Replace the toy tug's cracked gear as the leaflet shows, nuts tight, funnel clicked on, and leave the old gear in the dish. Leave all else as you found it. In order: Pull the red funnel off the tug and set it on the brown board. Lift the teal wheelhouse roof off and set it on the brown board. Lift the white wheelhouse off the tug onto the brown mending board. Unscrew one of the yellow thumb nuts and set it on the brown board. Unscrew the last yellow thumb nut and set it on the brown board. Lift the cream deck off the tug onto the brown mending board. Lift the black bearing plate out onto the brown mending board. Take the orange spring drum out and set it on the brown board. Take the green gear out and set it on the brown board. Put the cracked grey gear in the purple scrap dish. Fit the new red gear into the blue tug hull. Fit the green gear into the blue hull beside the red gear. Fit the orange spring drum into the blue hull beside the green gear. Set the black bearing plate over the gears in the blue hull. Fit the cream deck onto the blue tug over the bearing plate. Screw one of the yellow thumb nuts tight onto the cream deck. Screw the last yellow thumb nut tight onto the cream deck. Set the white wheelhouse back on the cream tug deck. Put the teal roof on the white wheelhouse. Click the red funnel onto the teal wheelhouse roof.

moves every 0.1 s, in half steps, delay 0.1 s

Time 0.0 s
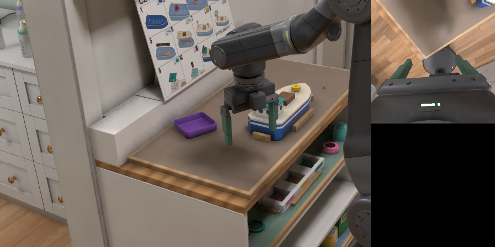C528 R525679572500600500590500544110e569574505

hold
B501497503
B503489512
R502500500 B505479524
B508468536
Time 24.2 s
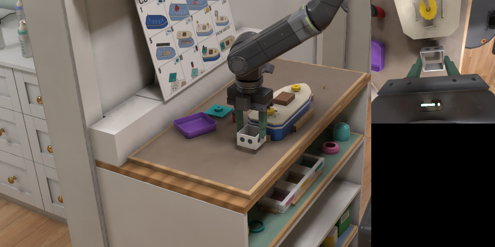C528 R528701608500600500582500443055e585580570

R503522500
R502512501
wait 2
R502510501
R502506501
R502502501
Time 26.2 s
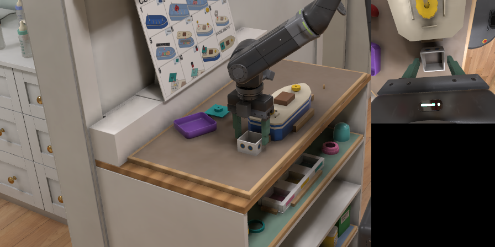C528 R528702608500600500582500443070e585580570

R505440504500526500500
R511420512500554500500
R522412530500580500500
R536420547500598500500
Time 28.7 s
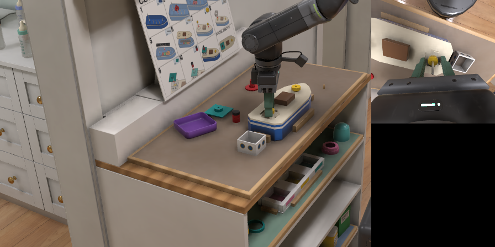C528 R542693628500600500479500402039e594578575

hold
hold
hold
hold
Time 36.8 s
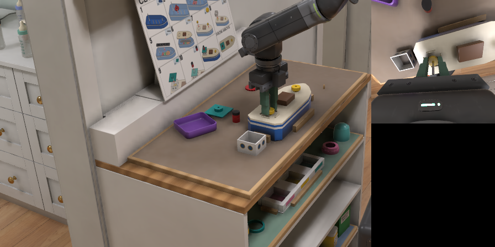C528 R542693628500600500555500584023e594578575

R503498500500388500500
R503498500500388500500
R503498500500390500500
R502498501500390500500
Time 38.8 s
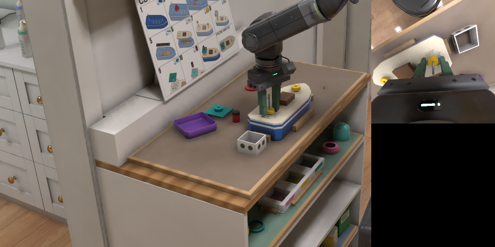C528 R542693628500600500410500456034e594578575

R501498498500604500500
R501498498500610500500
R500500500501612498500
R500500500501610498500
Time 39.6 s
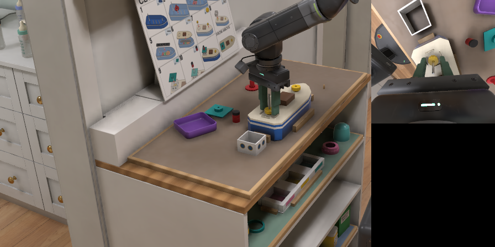C528 R542692628500600500459500591034e594578575

R501500498500610500500
R501500498500610500500
R500500500500610500500
R501498498500612500500
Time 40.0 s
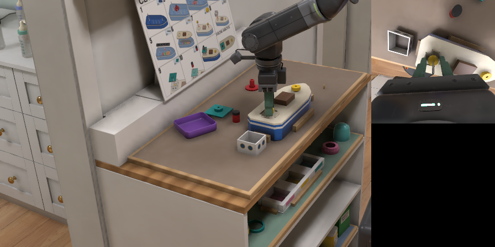C528 R542693628500600500529500596034e594578575

R501498498500612500500
R501498498500610500500
R500500500500610500500
R501500498500610500500
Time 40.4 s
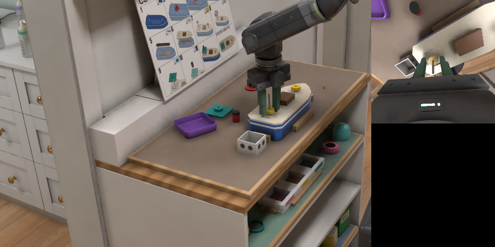C528 R542692628500600500594500534034e594578575

R501500498500610500500
R501498498500612500500
R500498500500610500500
R501498498500600500500
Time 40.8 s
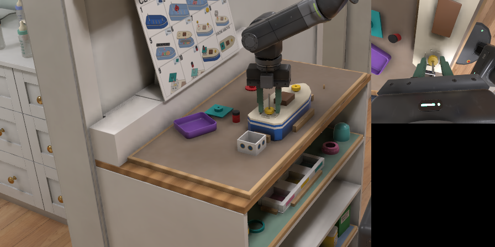C528 R542692628500600500589500455034e594578575

R501500498500584500466
R501500498500550500500
hold
hold
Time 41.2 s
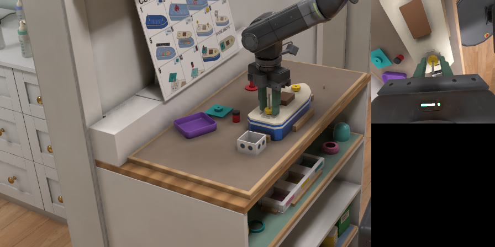C528 R542692628500600499565499424023e594578575

hold
hold
R503498500500494500500
R503498500500466500500
R503498500500434500500
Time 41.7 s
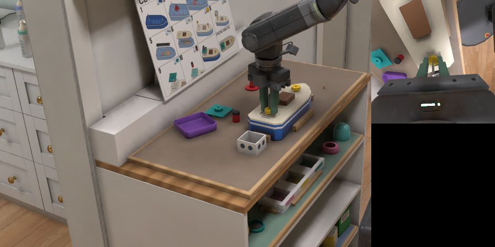C528 R542692628500600499568500427023e594578575

R501498498500408500500
R501498498500394500500
R500498500502390501500
R500498500500390500500
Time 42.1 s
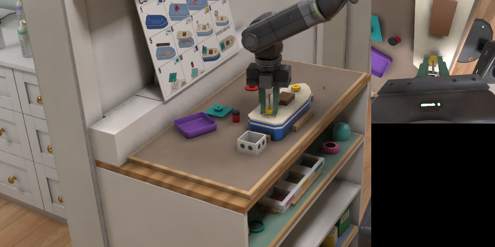C528 R542692628500600500599500487023e594578575

R500498500500390500500
R503498500500390500500
R503498500500388500500
R501498498500388500500
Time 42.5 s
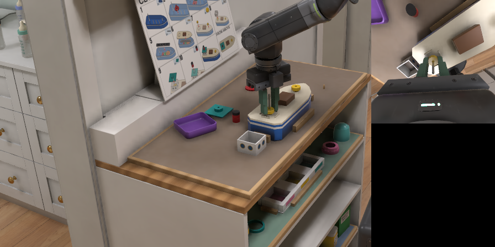C528 R542692628501600500577500563023e594578575

R501498498500390500500
R501498498500390500500
R501498498500388500500
R501498498500388500500
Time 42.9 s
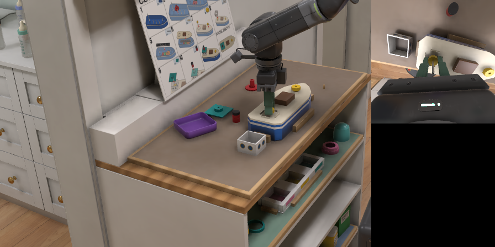C528 R542692628500600500506500600023e594578575

R501498498500390500500
R501498498500390500500
R501498498500388500500
R501498498500388500500
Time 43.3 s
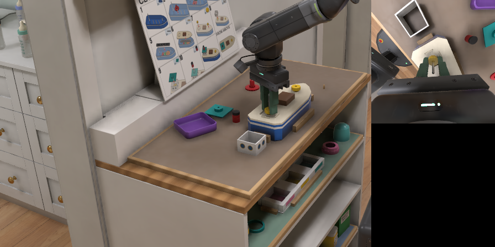C528 R542692628500600501439499580023e594578575

R501498498498390499500
R501498498500390500500
R501498498500388500500
R501498498500390500500
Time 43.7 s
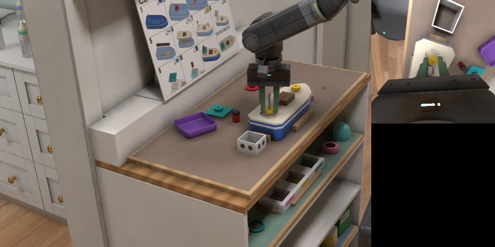C528 R542692628500600500400500500023e594578575

R501498498500400500500
R501498498500416500500
R501498498500450500500
hold
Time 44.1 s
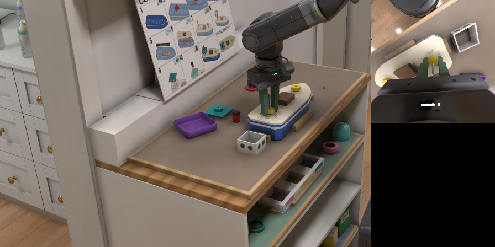C528 R542692628500600500422500437023e594578575

hold
hold
R501498498500500500511
hold
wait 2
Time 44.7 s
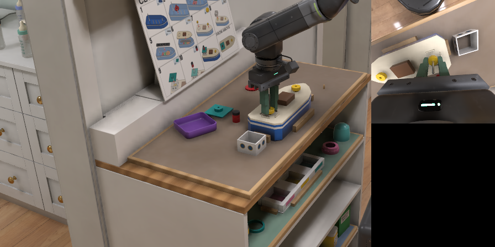C528 R542692628500600500424500435024e594578575

hold
hold
R501500498500518500500
R501500498500550500500
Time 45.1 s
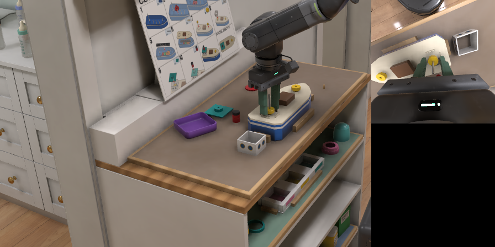C528 R542692628500600500421500439034e594578575

R500500500500580500500
R500498500500600500500
R503498500500608500500
R503500500500610500500
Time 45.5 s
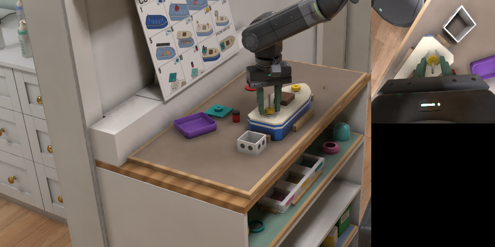C528 R542692628500600500400500502034e594578575

R501500498500612500500
R501498498500612500500
R501498498500610500500
R501500498500610500500
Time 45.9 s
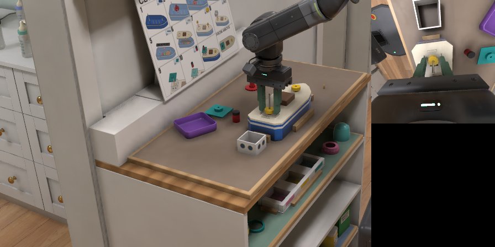C528 R543692628500600500434500575034e594578575

R500500500500610500500
R500498500500610500500
R501498498500612500500
R501500498500612500500
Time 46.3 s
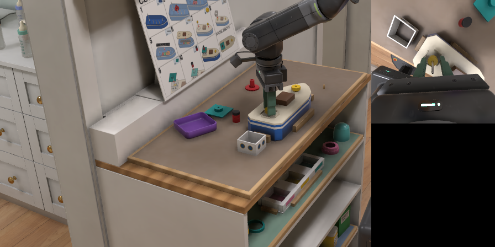C528 R543692628500600500509500600034e594578575

R501500498500610500500
R500498500500610500500
R501498498500612500500
R501500498500612500500
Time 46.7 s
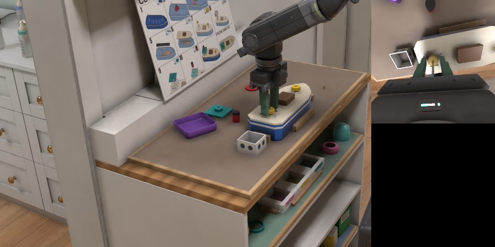C528 R542692628500600500579500561034e594578575

R501500498500610500500
R500498500500610500500
R501498498500610500500
R501500498500610500500
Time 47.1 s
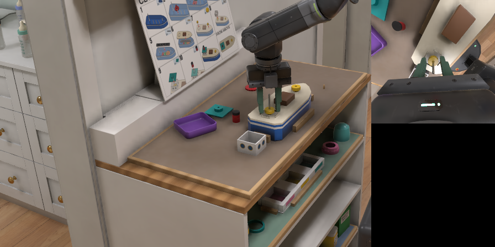C528 R542692628501600500599499484034e594578575

R501500498500604500500
R501500498500594500500
R501498498502568501466
R501498498502534501500
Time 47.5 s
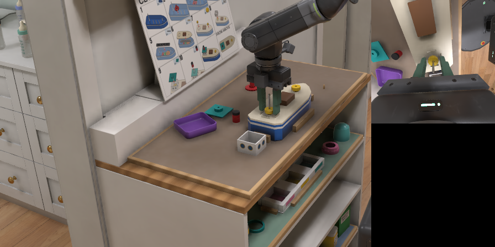C528 R542692628500600500568500427034e594578575

hold
hold
hold
hold
R500500500500480500500
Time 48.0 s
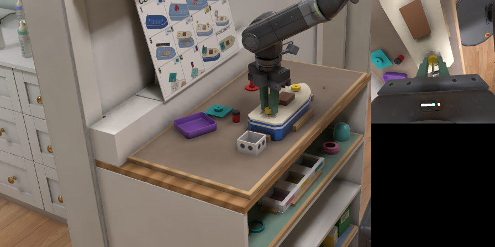C528 R542692628500600500565500424023e594578575

R500500500500446500500
R500500500499418502500
R501500498500398500500
R501500498500390500500
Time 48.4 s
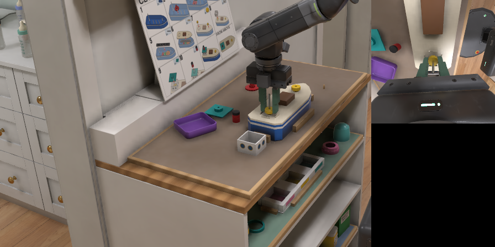C528 R542692628500600500595500468023e594578575

R501500498500386500500
R501500498500386500500
R501500498500386500500
R501500498500388500500
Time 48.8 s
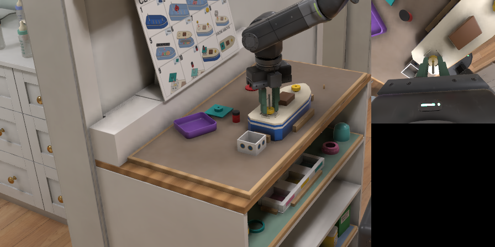C528 R542692628500600500587500549023e594578575

R501500498500386500500
R501500498500386500500
R501500498500386500500
R501500498500386500500
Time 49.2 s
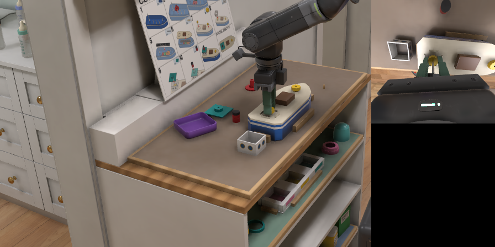C528 R542692628500600500521500598023e594578575

R501500498500386500500
R500500500500388500500
R502500501500388500500
R502500501500386500500
